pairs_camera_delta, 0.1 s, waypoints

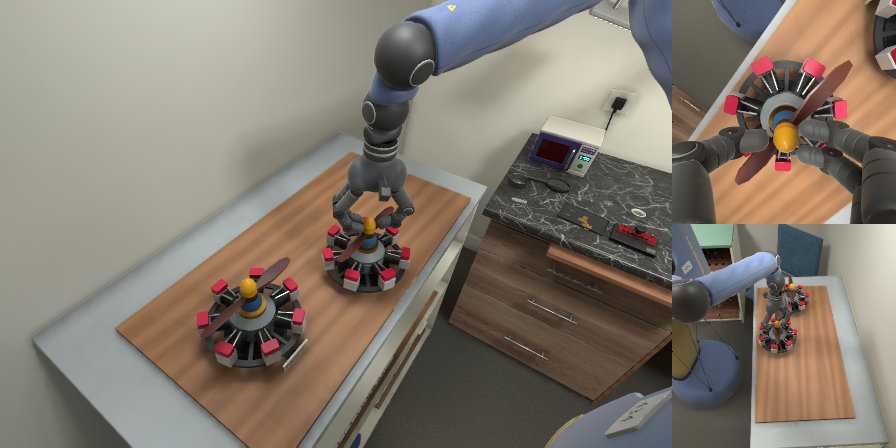R 72 5 792, -4 75 66, -100 -1 -5, 31, tips 0 -28 158, 15 25 160, -15 25 160. Base. Camera 672, 4 -75 -66

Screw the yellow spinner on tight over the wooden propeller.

position x=-1 y=+0 z=+0 rotation rx=+1.2 ry=-17.7 rz=-16.2 grip=+1 thumb thumb_x=+0 thumb_y=+0 thumb_z=+0 index index_x=+0 index_y=+0 index_z=+1 middle middle_x=+0 middle_y=+1 middle_z=+1 | base forward=+0 left=+0 turn_left=+0.0
